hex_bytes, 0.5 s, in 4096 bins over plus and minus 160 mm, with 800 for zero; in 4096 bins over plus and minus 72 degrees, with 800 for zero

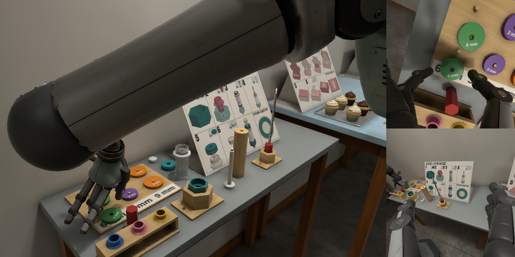R 574 174 923, -89 30 35, 39 10 91, 126, tips 0 -75 145, 23 74 147, 0 74 147, -23 74 147. L -205 491 620, -16 98 9, 47 0 88, 62, tips 0 41 145, 23 -103 129, 0 -39 146, -23 -102 130. Base. Camera 545, 1 41 91, 100 -2 0

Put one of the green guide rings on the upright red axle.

80080080080080080000080080080080080080080080080080080080077E8409638037FF7F380B800800800800800800800800800800800800800800800
